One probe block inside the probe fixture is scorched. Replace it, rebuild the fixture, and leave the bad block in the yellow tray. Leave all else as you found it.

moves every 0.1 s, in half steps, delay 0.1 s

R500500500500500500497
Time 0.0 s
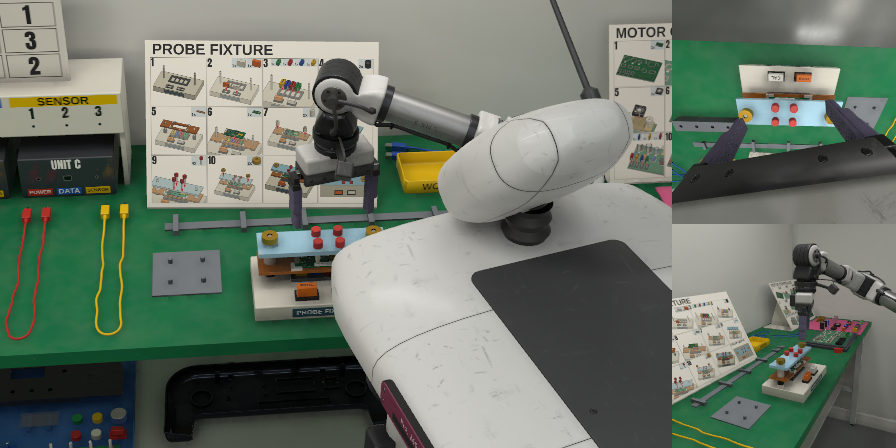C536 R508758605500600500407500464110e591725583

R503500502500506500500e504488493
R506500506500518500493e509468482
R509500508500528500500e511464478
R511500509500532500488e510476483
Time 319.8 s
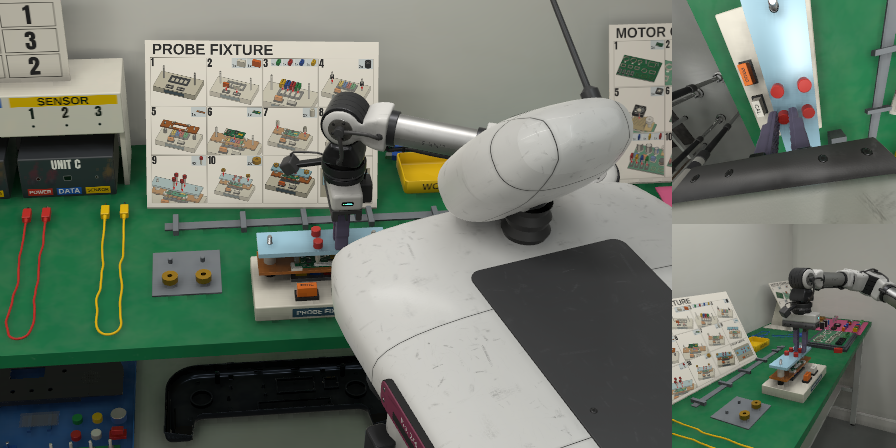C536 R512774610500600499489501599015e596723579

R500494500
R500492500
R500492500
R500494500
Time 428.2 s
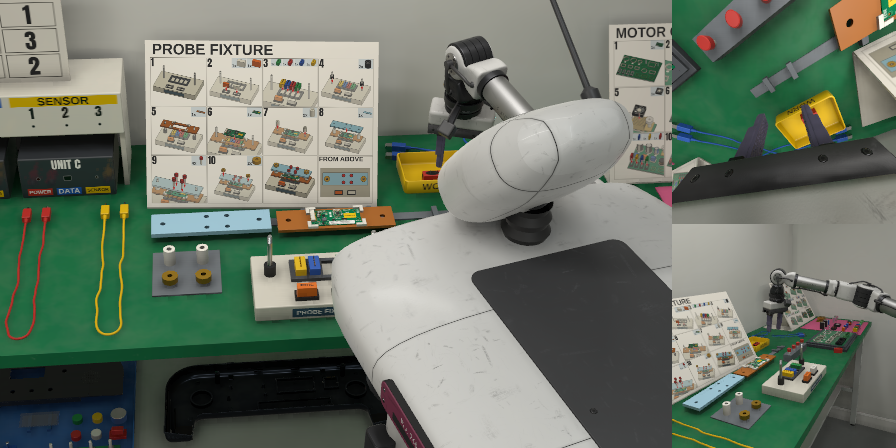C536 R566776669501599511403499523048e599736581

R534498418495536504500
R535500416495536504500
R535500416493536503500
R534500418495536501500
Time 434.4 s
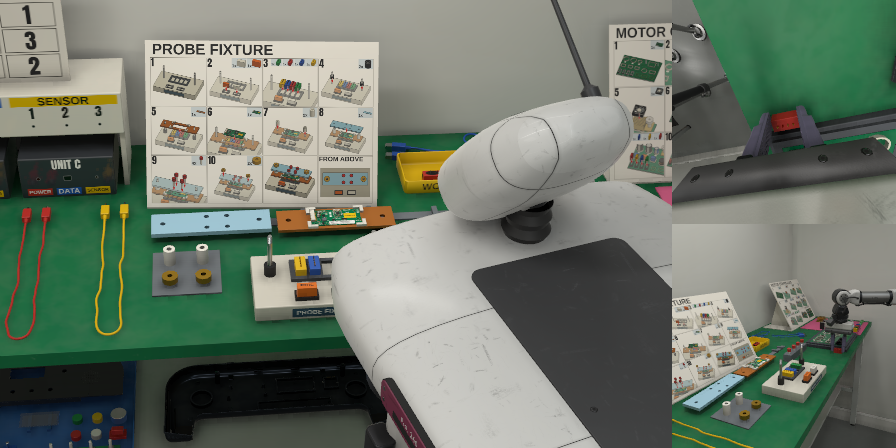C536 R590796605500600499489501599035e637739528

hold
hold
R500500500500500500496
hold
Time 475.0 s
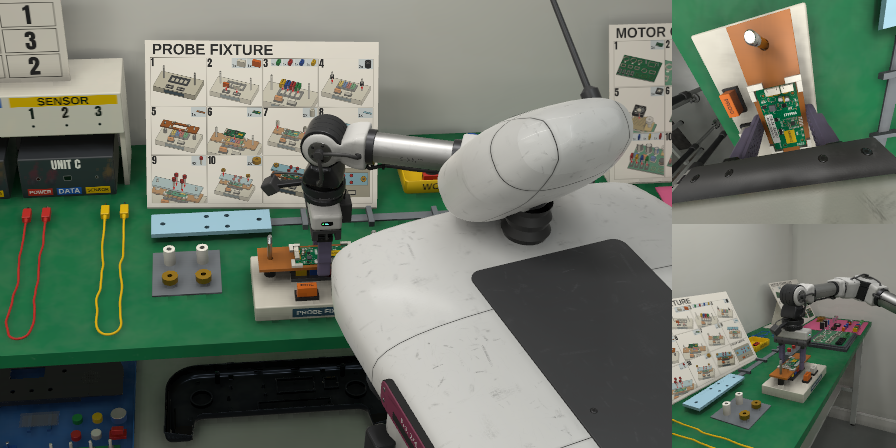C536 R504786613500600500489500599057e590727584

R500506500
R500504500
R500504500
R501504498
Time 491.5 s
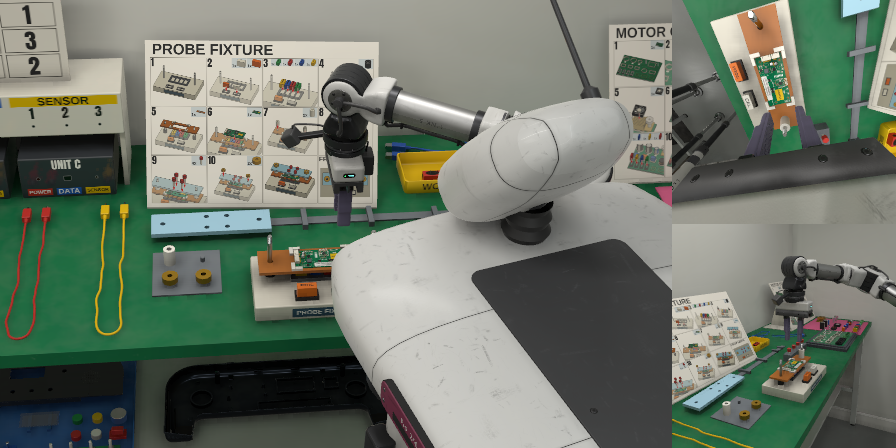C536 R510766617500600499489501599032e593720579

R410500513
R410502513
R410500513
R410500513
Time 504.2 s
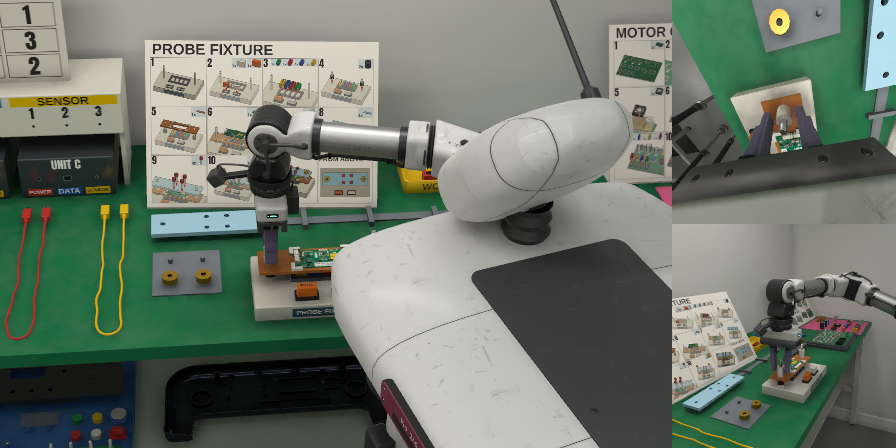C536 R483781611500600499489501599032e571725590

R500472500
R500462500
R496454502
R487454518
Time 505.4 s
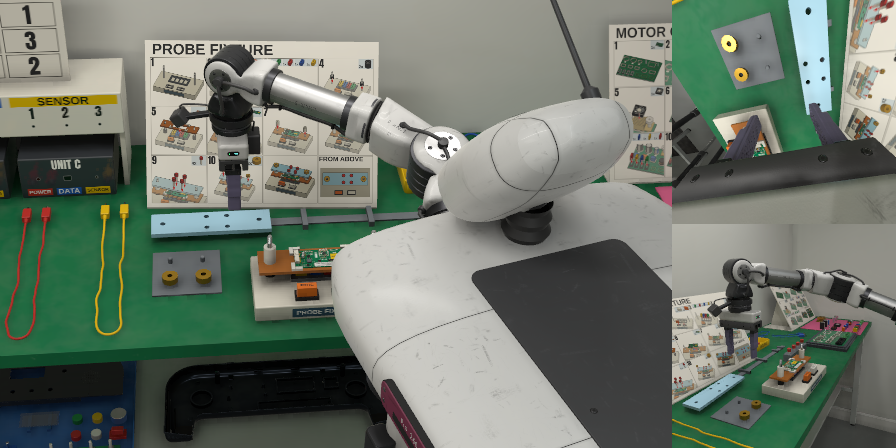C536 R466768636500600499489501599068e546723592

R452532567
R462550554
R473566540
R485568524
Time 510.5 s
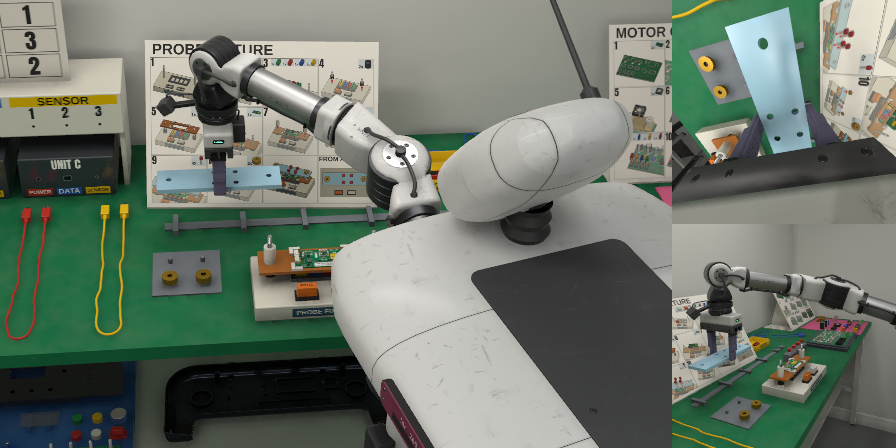C536 R461769645500600500489500599057e533726592

R562492456
R563496454
R560498455
R560500455
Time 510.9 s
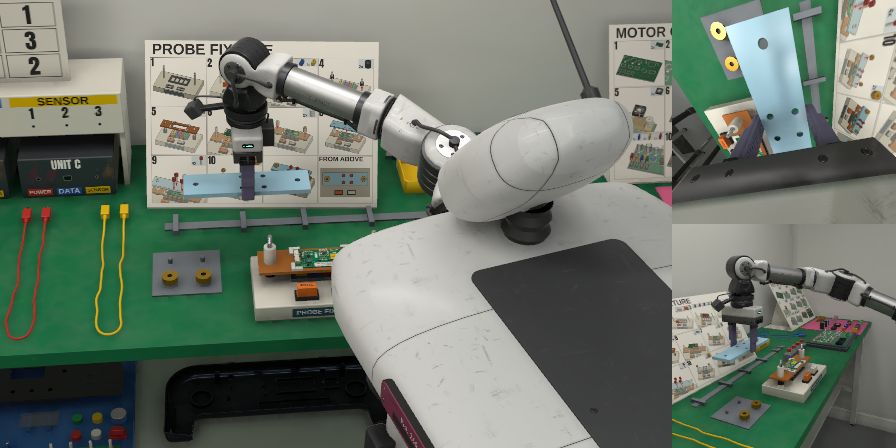C536 R474766636500600500489500599057e552722592

R561502453
R563500454
R561500453
R560500452
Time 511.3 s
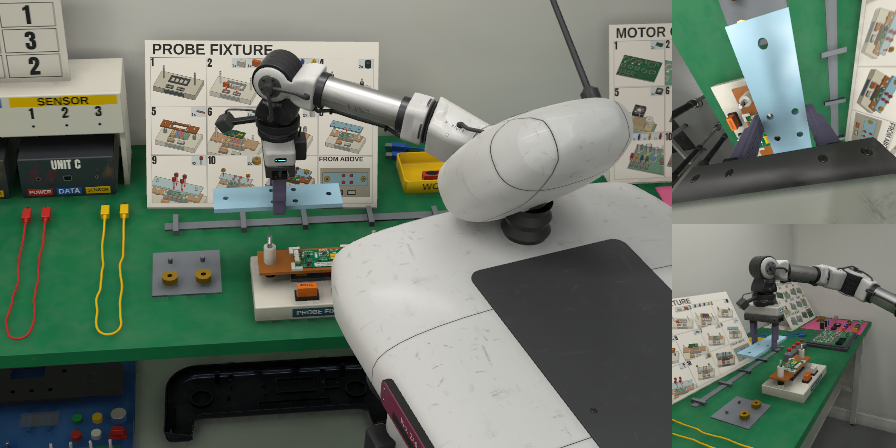C536 R487766626500600500489500599057e569720589

R558502455
R554502461
R542508469
R528514477
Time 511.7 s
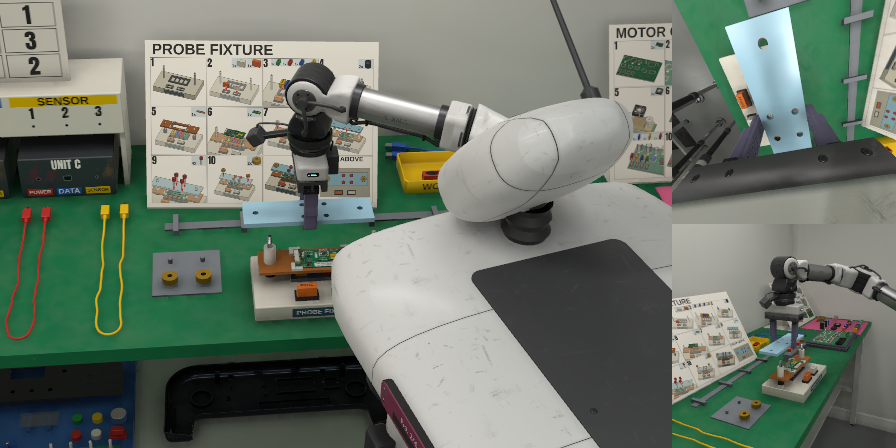C536 R500766617500600500489500599057e583719584

R516518486
R508516495
R503514499
R501510498
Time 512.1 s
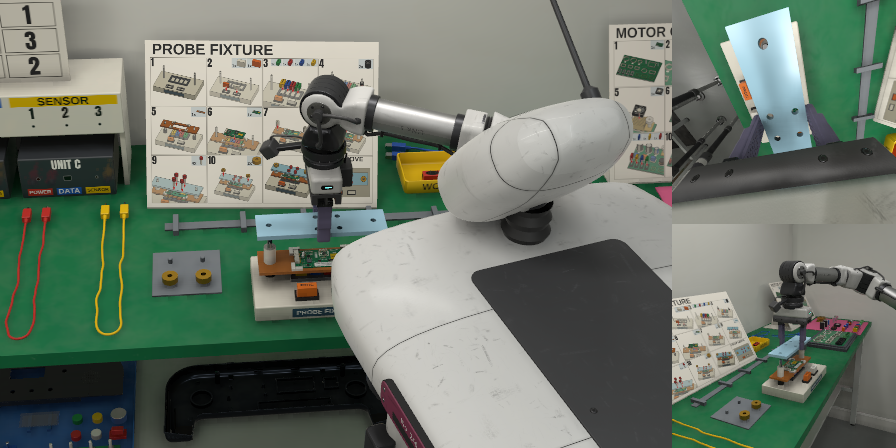C536 R504770614500600500489500599057e588721582

R501506498
hold
hold
hold
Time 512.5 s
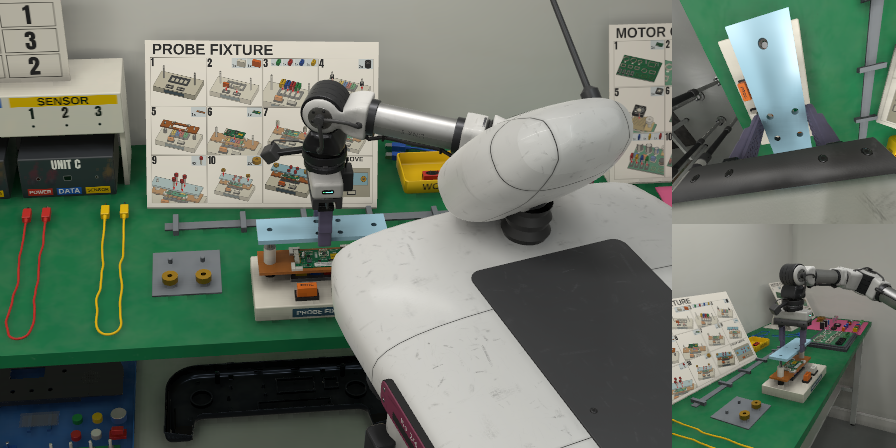C536 R504771613500600499489501599057e589721583

hold
R500502500
R500504500
R501506498
R500506500
R502504501
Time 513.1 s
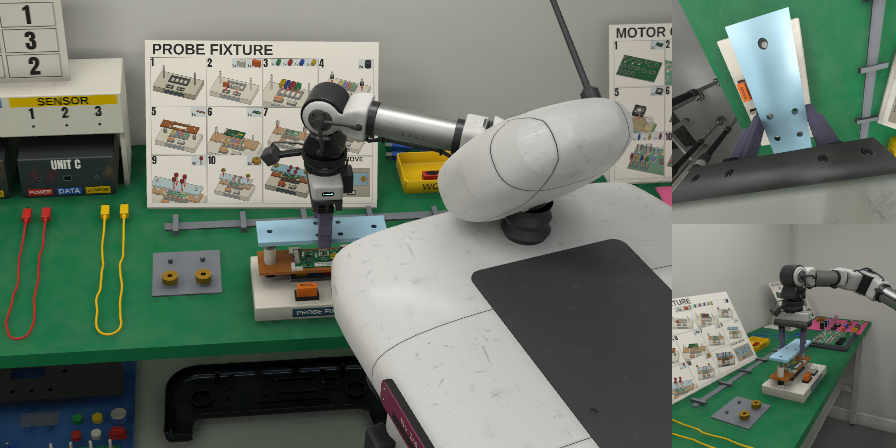C536 R504772613500600499489501599057e589722583

R500504500
R500504500
R500504500
R500504500
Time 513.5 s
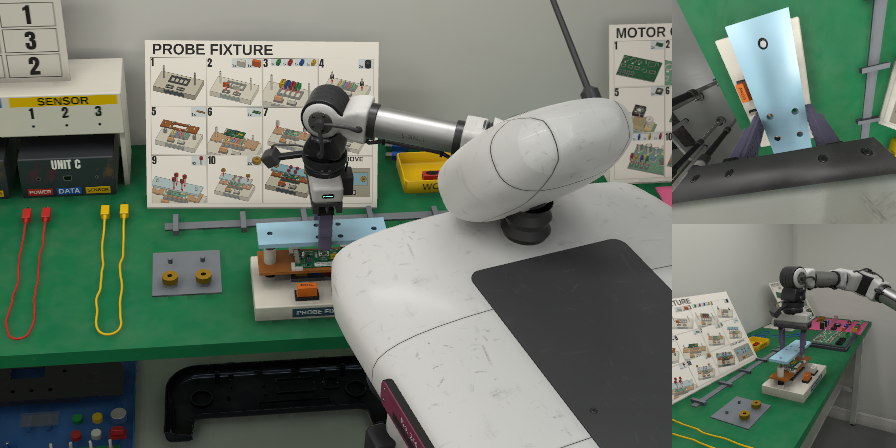C536 R504773613500600499489501599057e589722583

R500506500
R500506500
R500504500
R500504500
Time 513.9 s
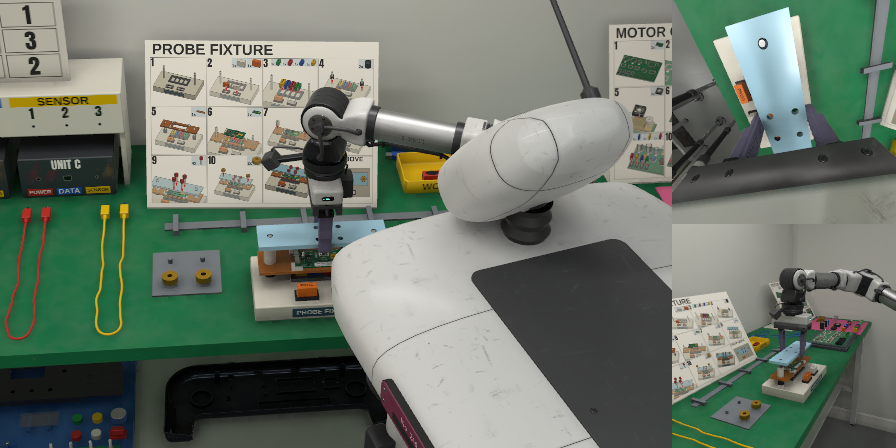C536 R504774613500600499489501599057e589723583

R498506499
R498506499
R500506500
R501508498
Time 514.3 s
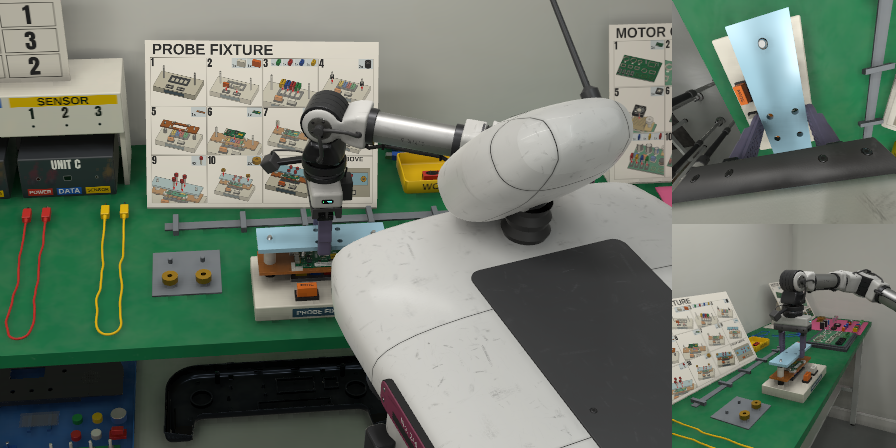C536 R504776613500600499489501599057e589723583

R501508498
R500506500
R499504502
R499504502
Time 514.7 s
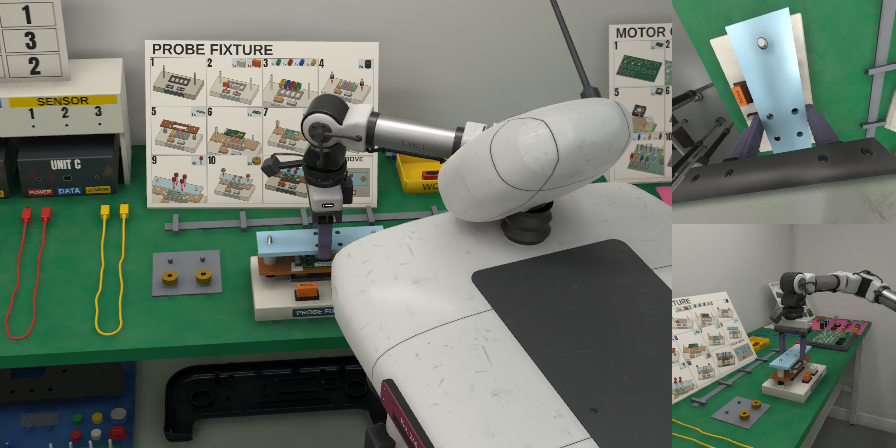C536 R504777613500600499489501599057e589724583

R500504500
R501504498
hold
R500504500
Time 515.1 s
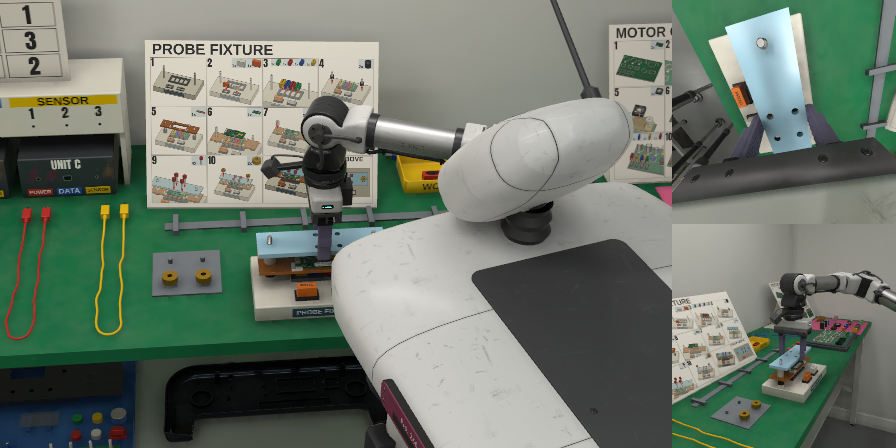C536 R504778613500600500489500599057e590724583

hold
hold
R500500500
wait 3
R500500500500500500514
R500500500500500500511
hold
hold
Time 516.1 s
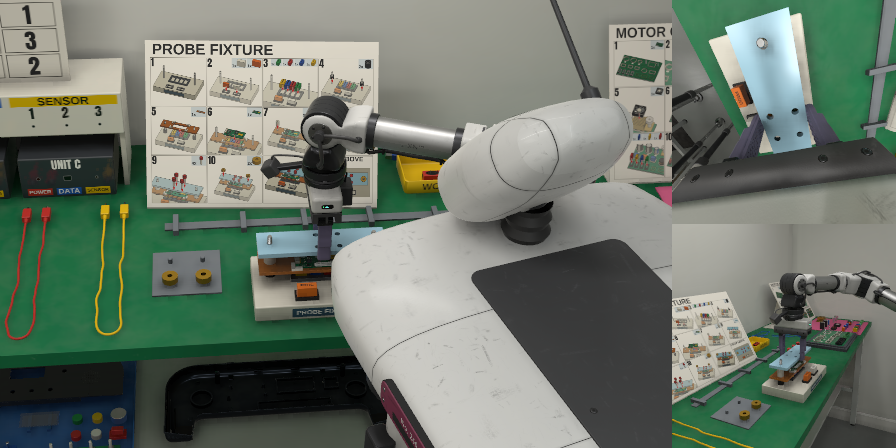C536 R504778613500600499489501599058e589724583

hold
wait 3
R500496500
R501490503
R502480501
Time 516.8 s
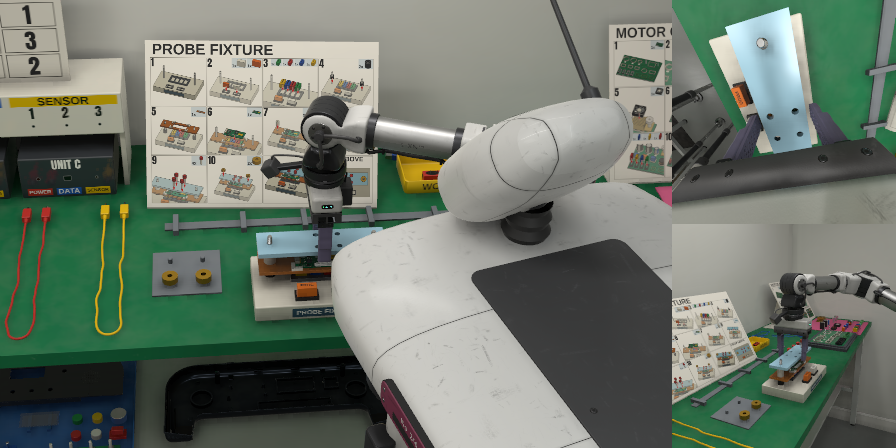C536 R504778613500600499489501599068e589724583

R500470500
R503458502
R512454507
R536464522
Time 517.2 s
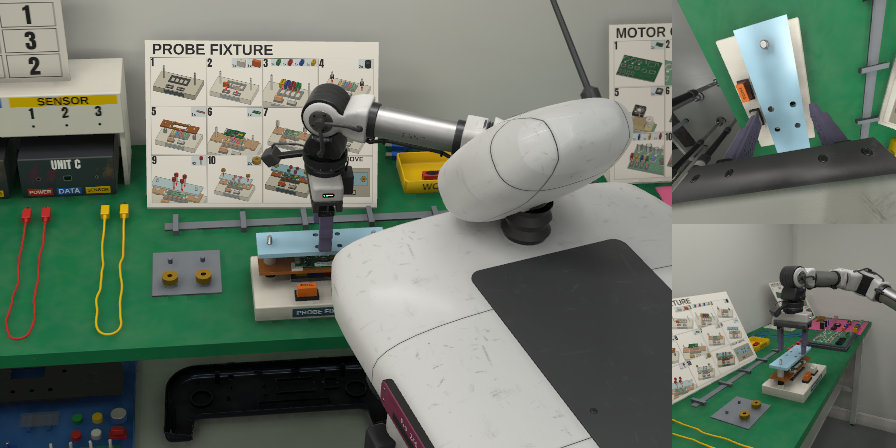C536 R504771613499600499489501599068e589722582

R559482538500500500460
R574494547500500500460
R578498550500500500460
R580498549
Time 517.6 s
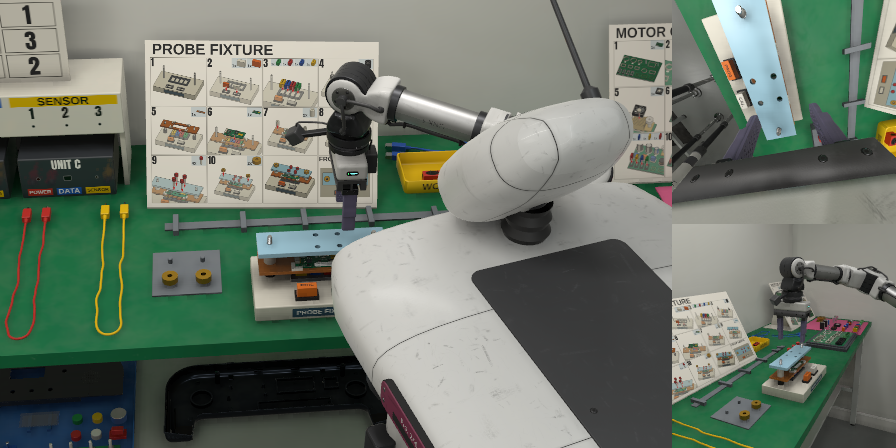C536 R515766621499600499489500599068e595721579

R580498549501500498462
R580504549
R576512549
R565532544
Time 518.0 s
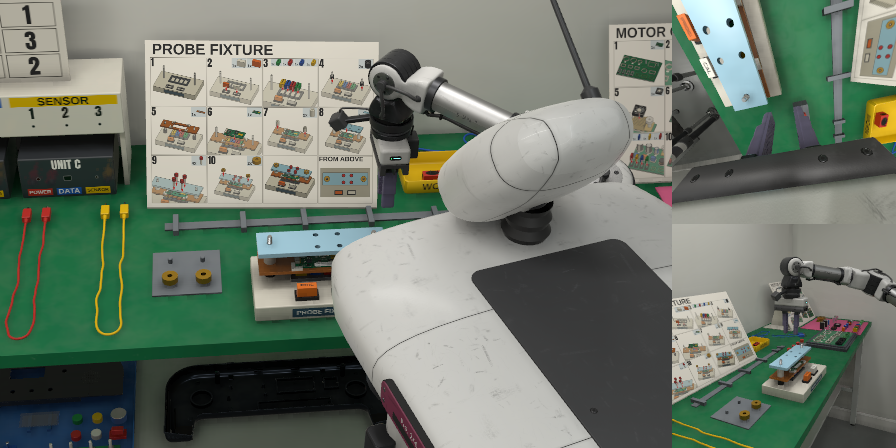C536 R533766631500600500489500599026e602724575

R549550535
R530558520
R514554508500500500500
R503544502
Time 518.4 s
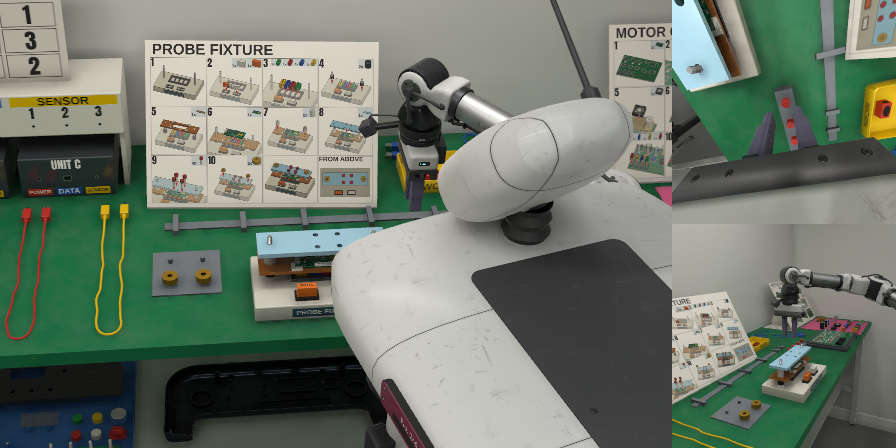C536 R543775639500600500489500599026e606729574

R500534500
R499524497
R499516497
R500508500
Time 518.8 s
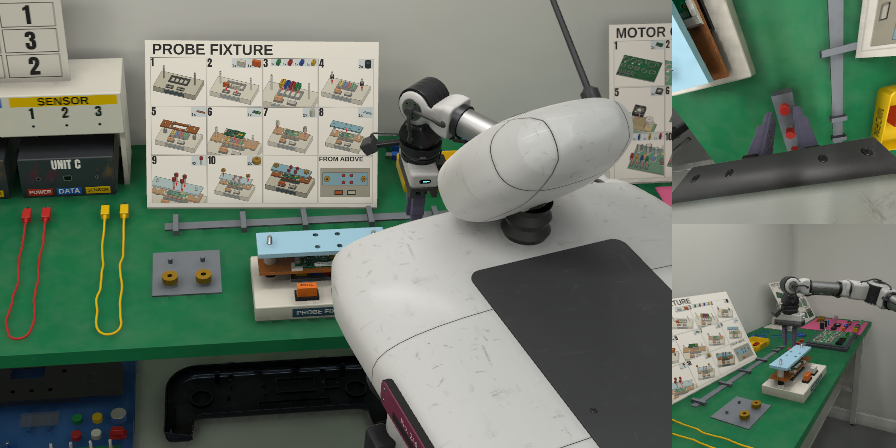C536 R544783639500600499489501599026e607733575

hold
hold
hold
R500506500
R499510502
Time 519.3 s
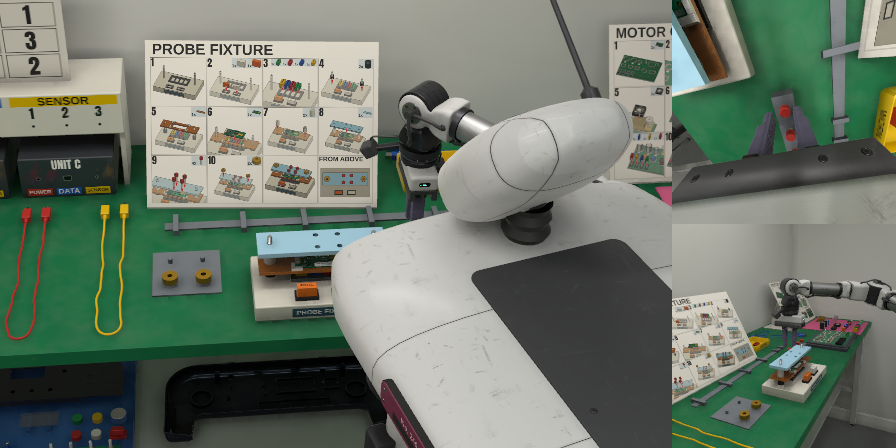C536 R544784639500600499489500599026e607734575

R501514503
R501516503
R500514500
R500510500
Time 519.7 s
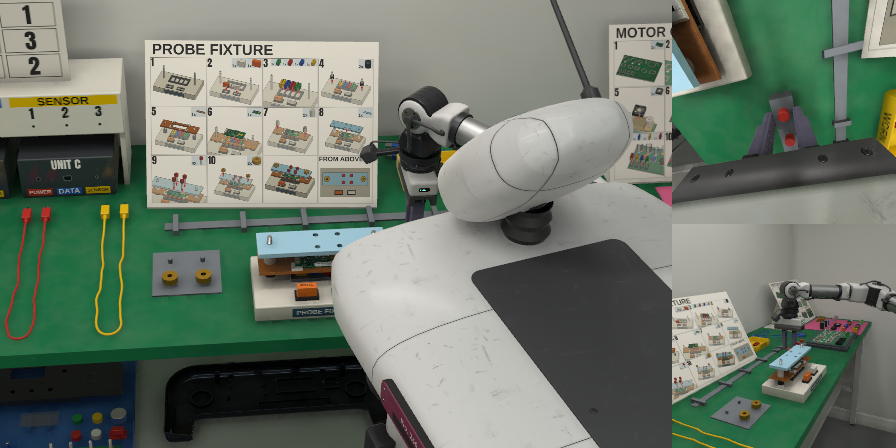C536 R544788639500600499489501599026e607735575

R500506500
hold
hold
hold
R500500500500500500496
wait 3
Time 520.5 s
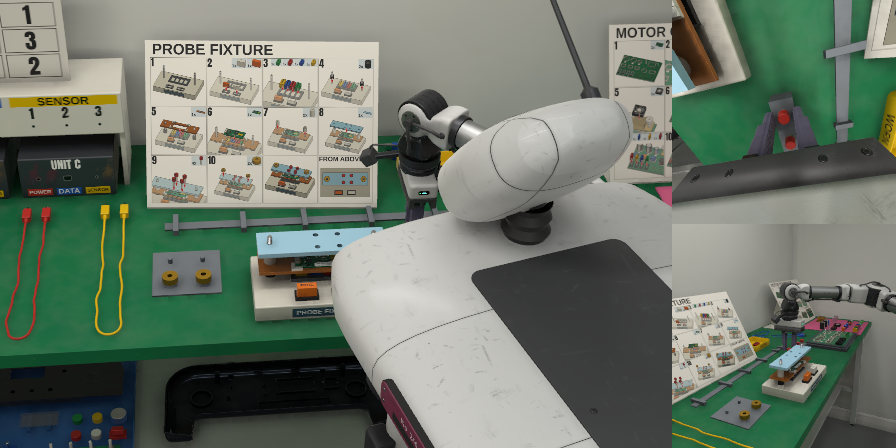C536 R544789639500600499489501599026e607736575

hold
R500500500500500500496
hold
R500500500500500500496
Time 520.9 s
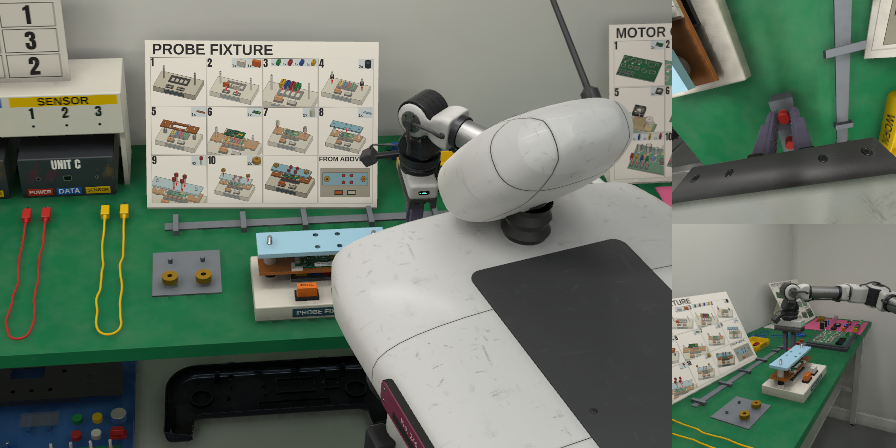C536 R544789639500600499489501599018e607736575

hold
R500500500500500500496
hold
R500500500500500500496
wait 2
R500492500
R500484500
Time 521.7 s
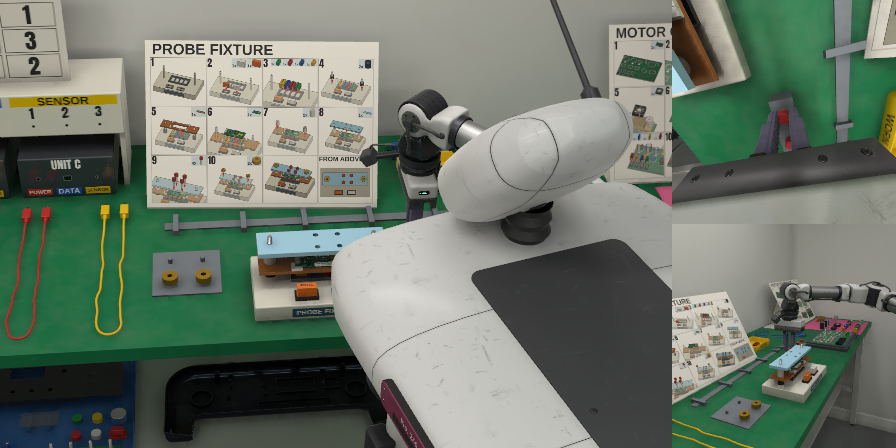C536 R544789639500600499489501599015e607736575

R500476500
R500472500
R500468500
R500466500
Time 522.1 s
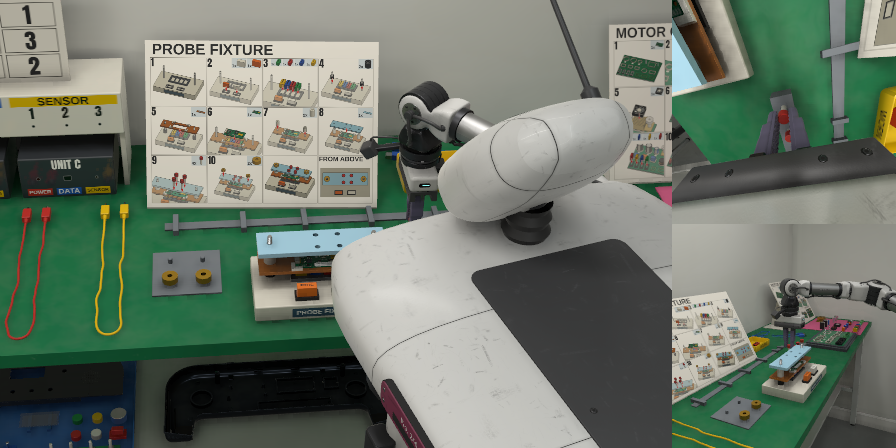C536 R544784639500600499489500599015e607733575

R498456499
R498446499
R498434499
R493424496
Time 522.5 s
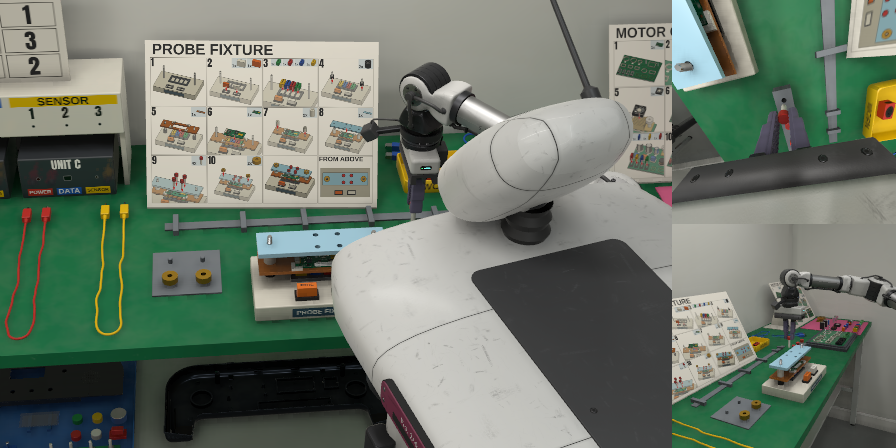C536 R544775639500600500489500599015e606729574

R477422488
R459430479
R441454471
R429476464
